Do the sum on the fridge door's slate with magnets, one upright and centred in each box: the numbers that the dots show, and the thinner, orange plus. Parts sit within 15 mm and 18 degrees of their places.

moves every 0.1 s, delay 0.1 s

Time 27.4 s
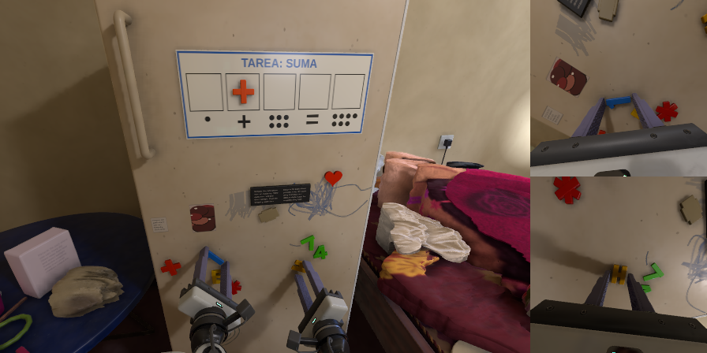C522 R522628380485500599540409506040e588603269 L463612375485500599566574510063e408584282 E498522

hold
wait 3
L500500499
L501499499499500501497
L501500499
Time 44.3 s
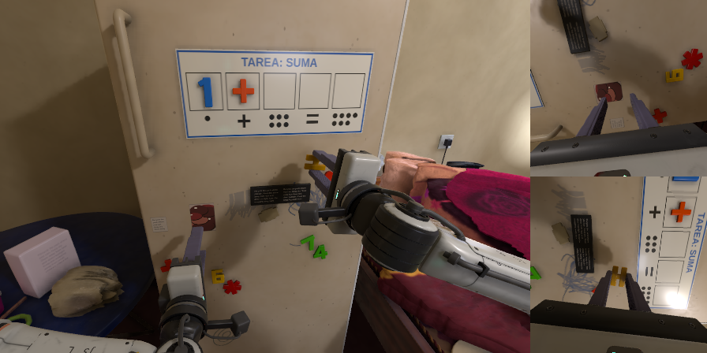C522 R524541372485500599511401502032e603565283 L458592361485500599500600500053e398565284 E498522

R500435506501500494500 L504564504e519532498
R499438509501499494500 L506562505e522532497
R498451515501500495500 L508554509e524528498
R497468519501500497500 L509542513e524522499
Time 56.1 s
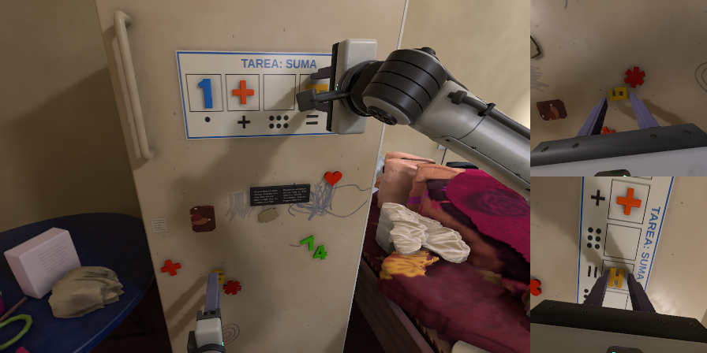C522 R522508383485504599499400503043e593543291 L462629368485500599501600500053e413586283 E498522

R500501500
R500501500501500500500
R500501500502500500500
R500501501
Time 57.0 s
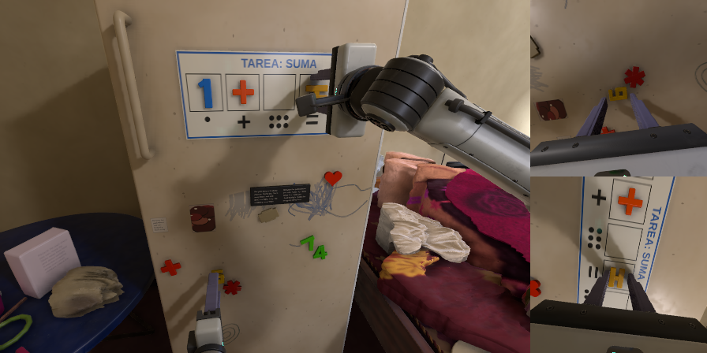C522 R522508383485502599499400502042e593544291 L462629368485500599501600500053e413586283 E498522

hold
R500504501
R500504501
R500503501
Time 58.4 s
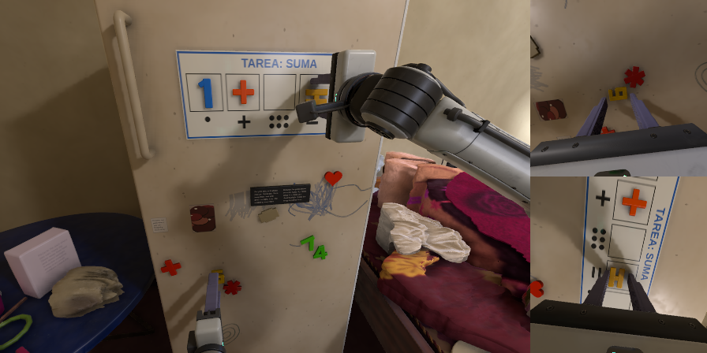C522 R522510383485502599499400502043e594545290 L462629368485500599501600500053e413586283 E498522

R500495498498500500500
R501494497
R501496496
R501496496
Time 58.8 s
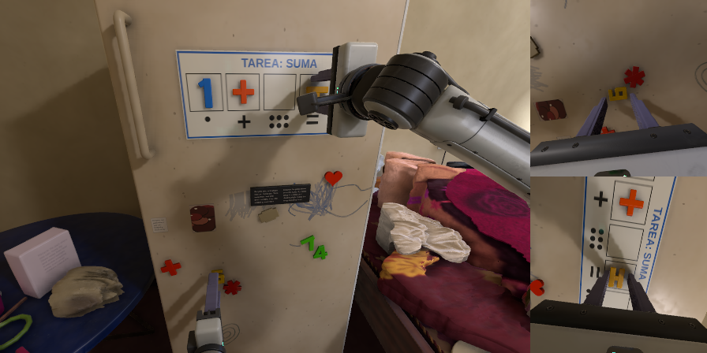C522 R523509382485504599499400504042e593543290 L462629368485500599501600500053e413586283 E498522

hold
hold
R499500506
R498501510
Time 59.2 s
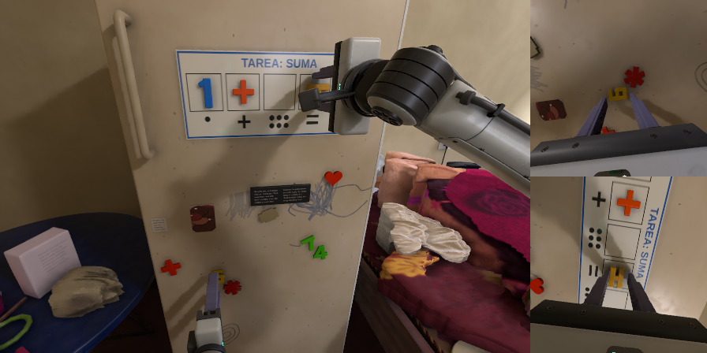C522 R523508381485504599499400504042e594543290 L462629368485500599501600500053e413586283 E498522

hold
R499502501
R500501500
hold
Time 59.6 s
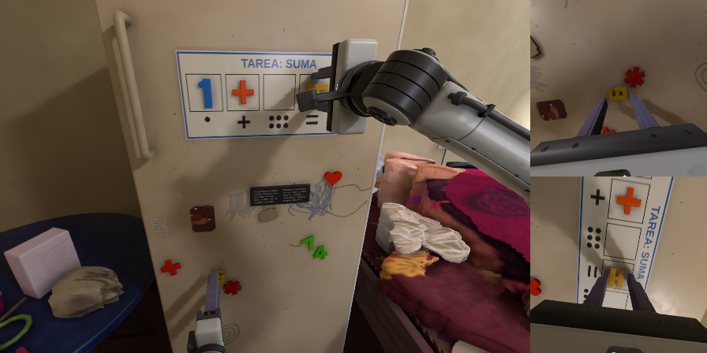C522 R523508383485503599499400503043e593543291 L462629368485500599501600500053e413586283 E498522

R499501500501500500500
R499501500502500500500
R499501502
R500500503
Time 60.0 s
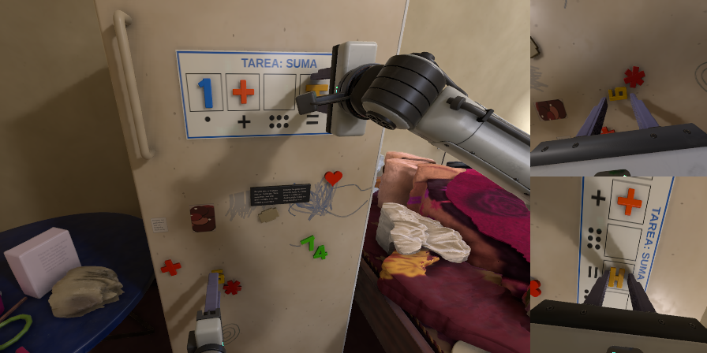C522 R522508383485502599499400502042e593544291 L462629368485500599501600500053e413586283 E498522

R500501503
hold
R500503503
R500505503
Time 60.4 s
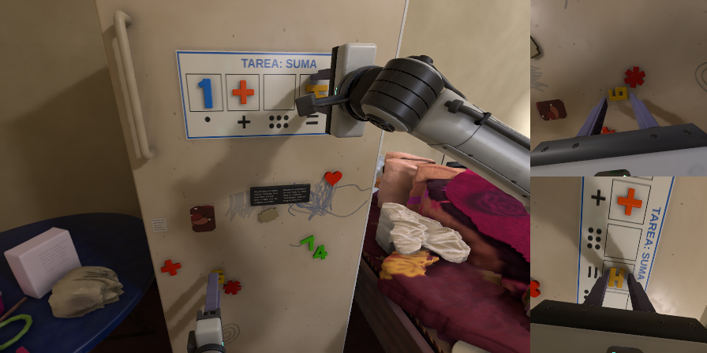C522 R522508383485501599499400501042e593544291 L462629368485500599501600500053e413586283 E498522

hold
R500505502
R500505501
hold
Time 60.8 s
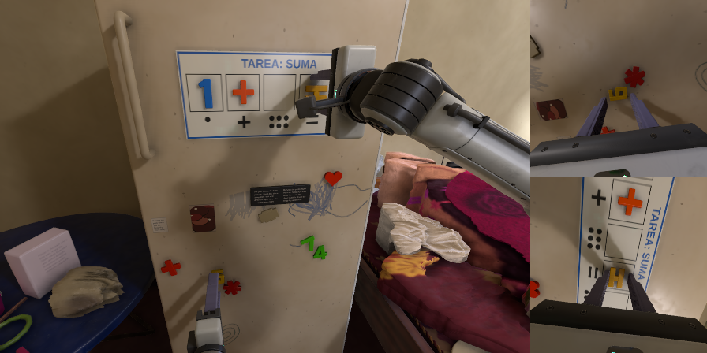C522 R522508383485500599499400500043e593545291 L462629368485500599501600500053e413586283 E498522

hold
R501502501
hold
hold
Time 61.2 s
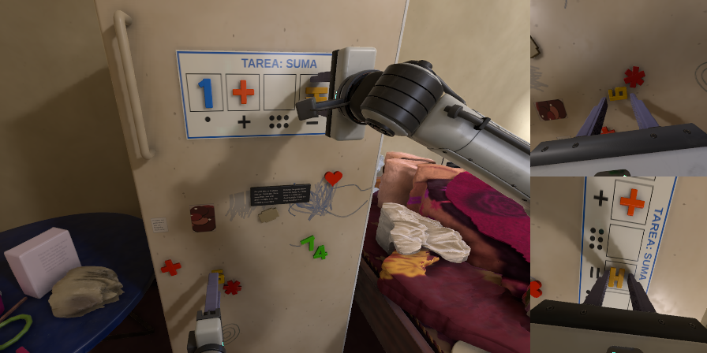C522 R522509383485501599499400501043e593545291 L462629368485500599501600500053e413586283 E498522

R500502501
R500503501
R500503501
hold
hold
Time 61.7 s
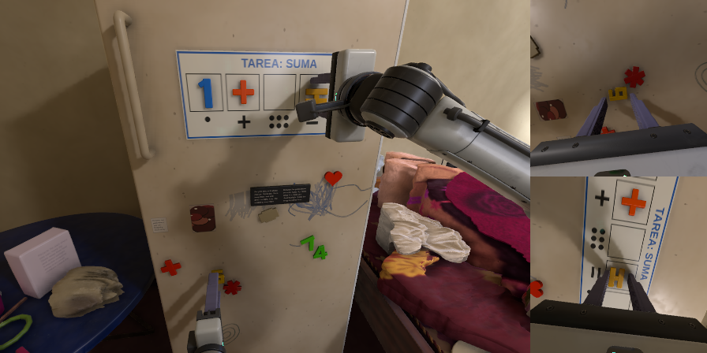C522 R522510383485501599499400501043e594545291 L462629368485500599501600500053e413586283 E498522

R499501499
R499500497
R499497495
R500495494501500500500
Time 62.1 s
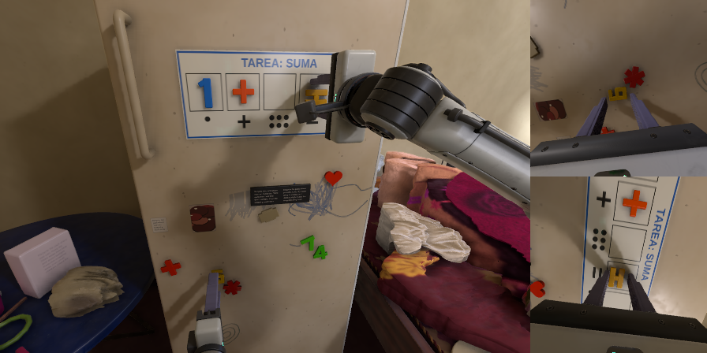C522 R522510382485502599499400502042e594545290 L462629368485500599501600500053e413586283 E498522

R501496493
R501496493
R501496493e505496497
R501496493e505496497
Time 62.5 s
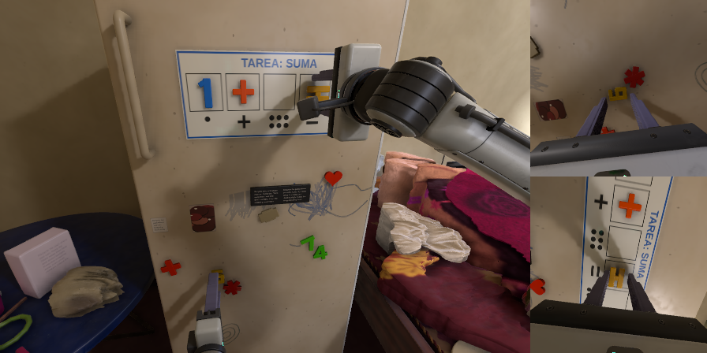C522 R522508379485501599499400501042e594544290 L462629368485500599501600500053e413586283 E498522

R501497496e503496498
R500498498e502499499
R499499501
R499500504
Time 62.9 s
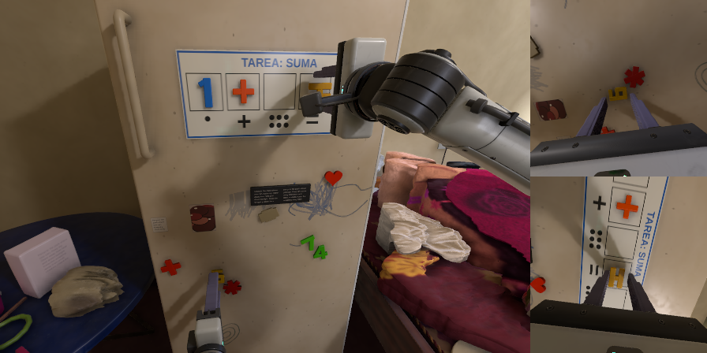C522 R523507377485501599499400501042e596543289 L462628368485500599501600500053e413586283 E498522

R499500506
R499500507
R499500507
R499501506
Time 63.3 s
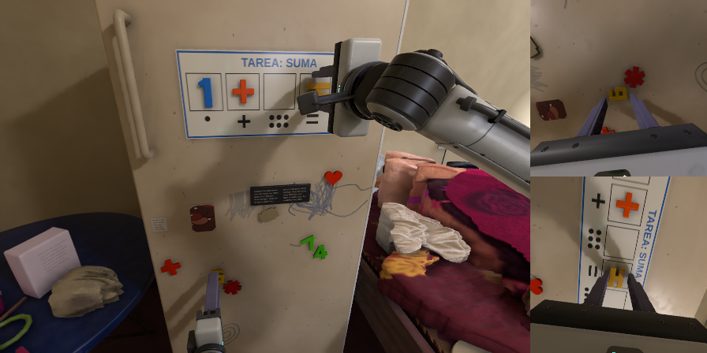C522 R522507380485501599499400501042e594543290 L462628368485500599501600500053e413586283 E498522

R499501505
R499501504
R500501503
R500501502
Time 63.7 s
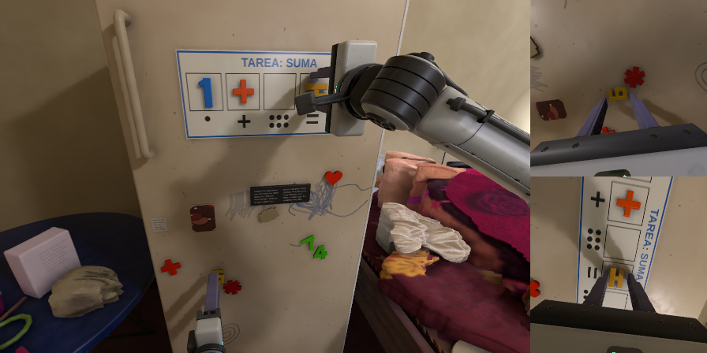C522 R522508382485501599499400501042e593543291 L462628368485500599501600500053e413586283 E498522

R500501502
R500501502
R500501502
hold
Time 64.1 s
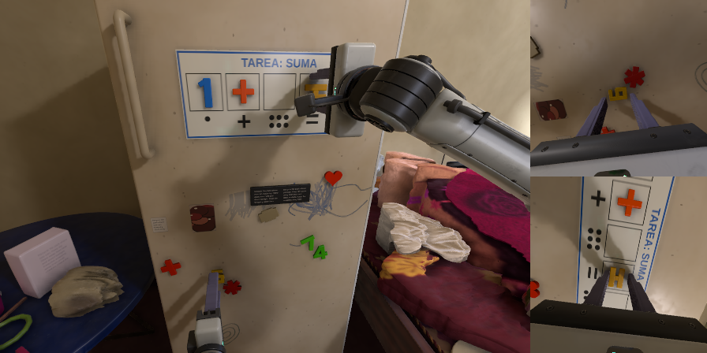C522 R522508383485501599499400501042e593543291 L462628368485500599501600500053e413586283 E498522

R500502503
R500503502
R500505502
R500506501
R500506501
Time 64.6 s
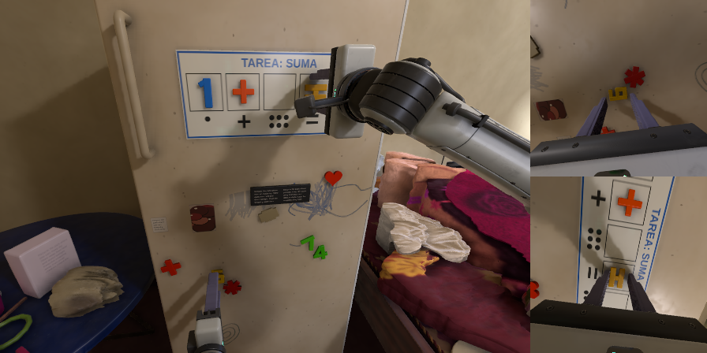C522 R522508383485500599499400500043e593544291 L462628368485500599501600500053e413586283 E498522

hold
R500503500
hold
hold
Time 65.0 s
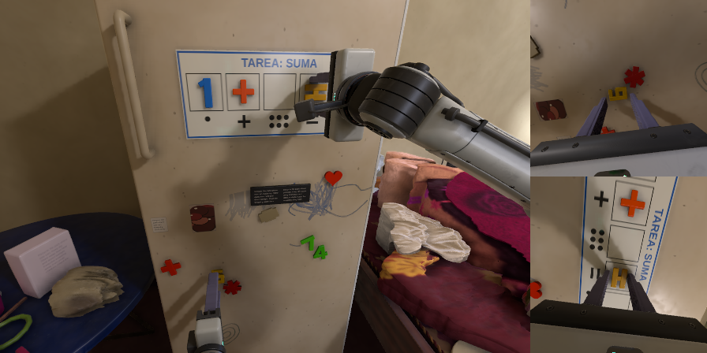C522 R522510383485501599499400500042e593544291 L462628368485500599501600500053e413586283 E498522

hold
L500500506500500501500
L500500512
L499500513
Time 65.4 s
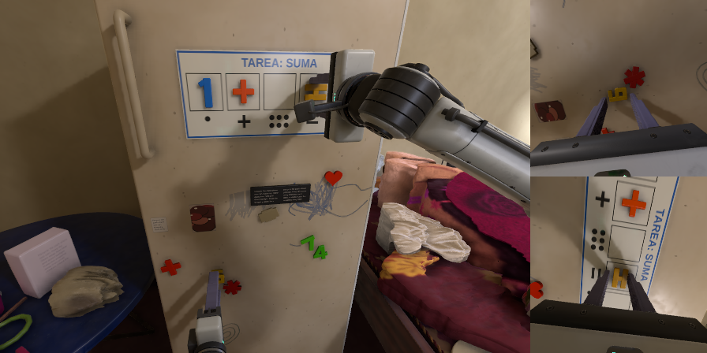C522 R522510383485501599499400501042e593544290 L462628370485500599500600500053e414586283 E498522

L499500510500500500497
L500500506
L500500503
hold
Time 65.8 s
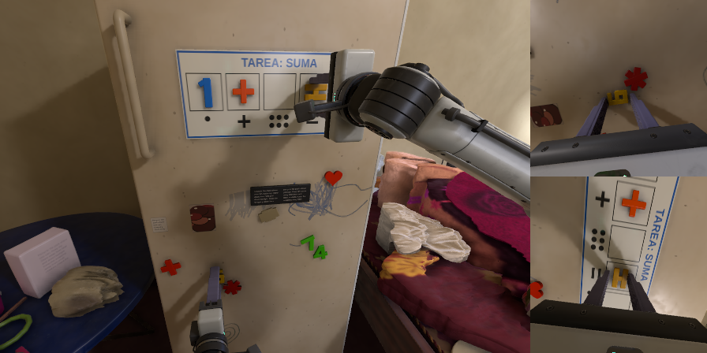C522 R522510383485501599499400501042e593544290 L462629374485500599500600500050e415586284 E498522

L499500501500500500497
hold
L500500500500500500497
hold
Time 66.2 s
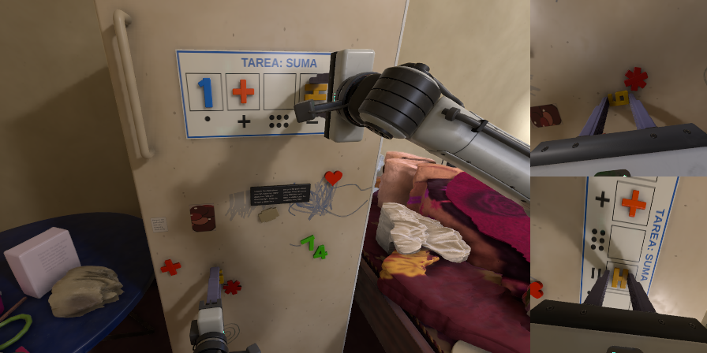C522 R522510383485501599499400501042e593544290 L462629374485500599500600500046e415586284 E498522

L500500500500500500497
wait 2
R501500492 L501500491
R504503484500500500516 L504496482
R512518479 L511479478e495491503
R519535479 L517460480e496483507
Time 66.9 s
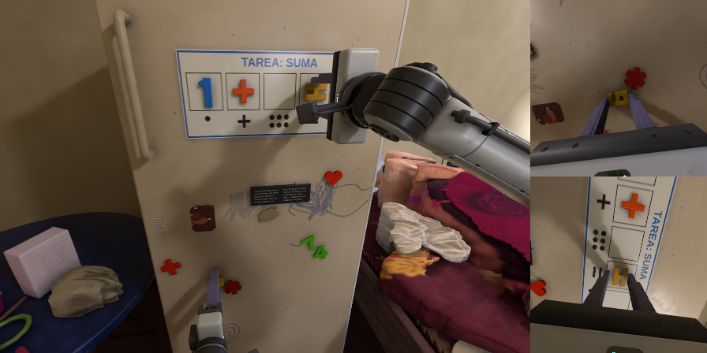C522 R523510379485501599499400501042e595545289 L463628370485500599500600500046e414586283 E498522

R520548485500500499500 L520448488e498479510
R515557493 L520442495e501477511
R511561498 L521440499e505474512
R509560499500500499500 L521440500e509473512
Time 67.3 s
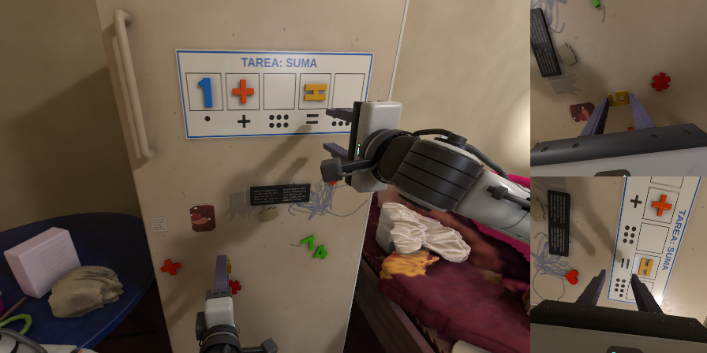C522 R530530373485501599498400501058e607556282 L471607364485501599500600499046e412577287 E498522

R507560499 L520441501
R505561499500500499500 L520441502
R503561500 L520440502e513473509
R502561501500500499500 L520440502e517469509
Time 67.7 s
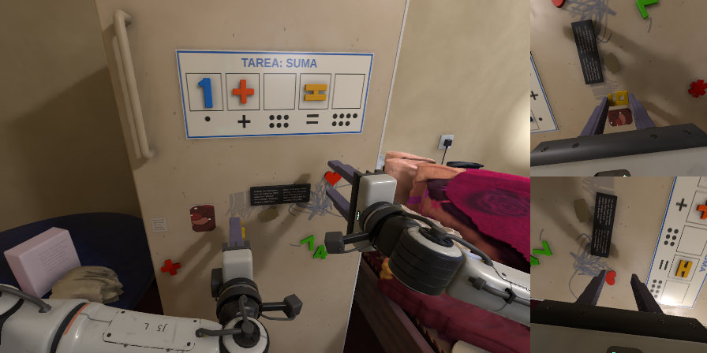C522 R534561372485501599497400500058e611573273 L481577365485501599500600499046e418562293 E498522

R499561501 L520441503
R497560501500500499500e493526492 L520441504
R494560501e489525495 L520441504
R491558503500500499500e485526497 L520441504
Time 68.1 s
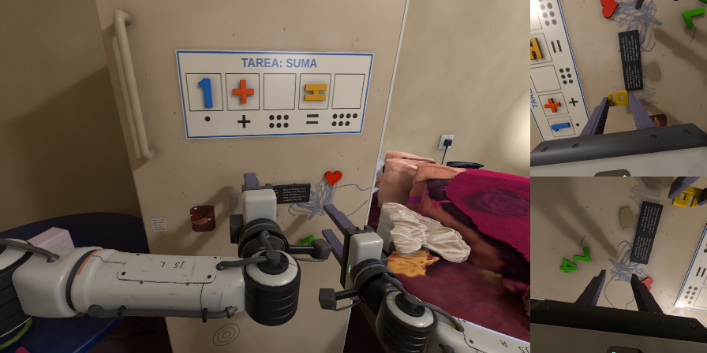C522 R533584372485501599496400500058e609582269 L489554366485501599500600499046e424552295 E498522

R488549507e481523501 L520441505
R486536510e480518504 L519440507
R491519510e485510506 L518441509
R496507509500500499500e493502505 L517444512
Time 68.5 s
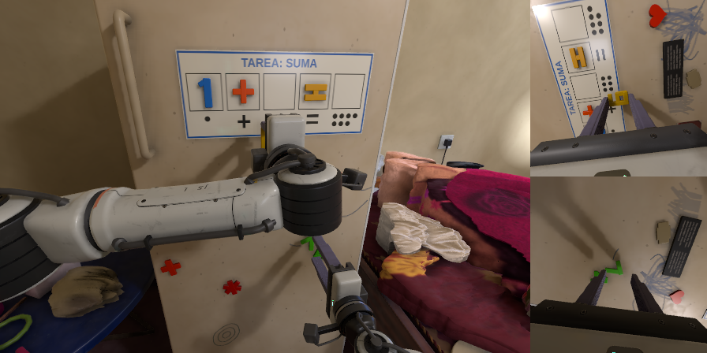C522 R528606375485500599495400500058e601592269 L498527368485501599500600499046e434538295 E498522

R499500506 L512457517
R500499502500500500500 L506474520
L502489516
L500496510
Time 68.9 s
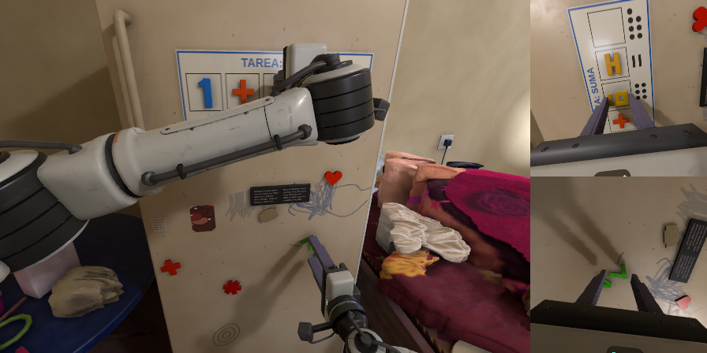C522 R527607378485500599494400499058e599592271 L503508375485501599500600499046e443529293 E498522

L499500505
L499501503
hold
hold
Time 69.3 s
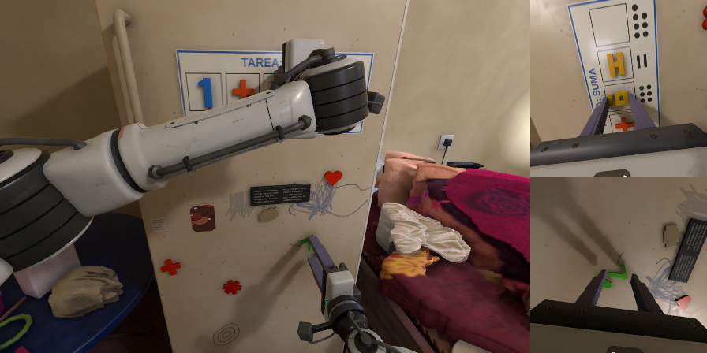C522 R527607378485500599494400499058e599592271 L503507378485500599500600500046e444529293 E498522

hold
L500500500500500500510
hold
hold
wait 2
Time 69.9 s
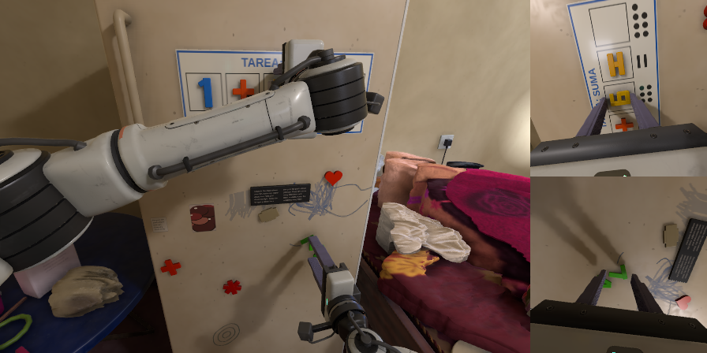C522 R527607378485500599494400499058e599592271 L503507378485500599500600500056e444529293 E498522

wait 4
L499501501
L499501502499500500500
L499501503
L500500502
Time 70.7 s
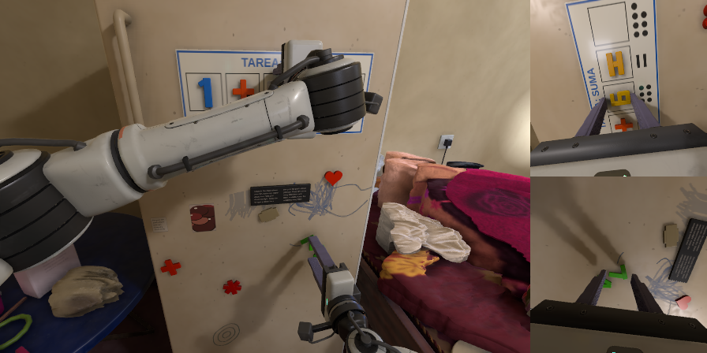C522 R527607378485500599494400499058e599592271 L503508379485501599500600499056e444529293 E498522

L500499502
L500500502
L500501502
L500502501
